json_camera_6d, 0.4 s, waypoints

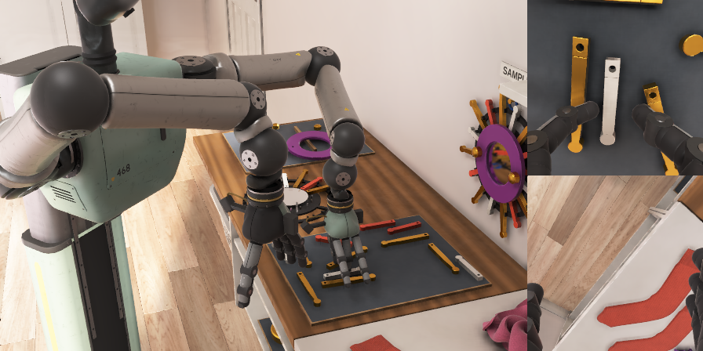R 9 172 1186, 4 90 43, 56 -38 74, 126, tips 0 -75 145, 23 74 147, 0 74 147, -23 74 147. L 181 207 1624, 5 91 41, -26 -38 89, 29, tips 0 25 144, 23 -103 129, 0 -22 146, -23 -103 129. Base. Camera 939, -4 -90 -43
{"right": {"position": [0.009, 0.172, 1.186], "rotation": [-0.830, -0.212, 0.516, 0.556, -0.380, 0.739], "gripper": 0.126, "thumb": [0.000, -0.075, 0.145], "index": [0.023, 0.074, 0.147], "middle": [0.000, 0.074, 0.147], "ring": [-0.023, 0.074, 0.147]}, "left": {"position": [0.181, 0.207, 1.624], "rotation": [-0.963, 0.154, -0.219, -0.262, -0.380, 0.887], "gripper": 0.029, "thumb": [0.000, 0.025, 0.144], "index": [0.023, -0.103, 0.129], "middle": [0.000, -0.022, 0.146], "ring": [-0.023, -0.103, 0.129]}, "base": [0.000, 0.000, 0.000]}

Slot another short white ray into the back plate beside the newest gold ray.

{"right": {"position": [0.009, 0.172, 1.187], "rotation": [-0.830, -0.211, 0.516, 0.556, -0.381, 0.739], "gripper": 0.126, "thumb": [0.000, -0.075, 0.145], "index": [0.023, 0.074, 0.147], "middle": [0.000, 0.074, 0.147], "ring": [-0.023, 0.074, 0.147]}, "left": {"position": [0.184, 0.214, 1.625], "rotation": [-0.964, 0.154, -0.219, -0.262, -0.380, 0.887], "gripper": 0.029, "thumb": [0.000, 0.025, 0.144], "index": [0.023, -0.103, 0.129], "middle": [0.000, -0.023, 0.146], "ring": [-0.023, -0.102, 0.130]}, "base": [0.000, 0.000, 0.000]}
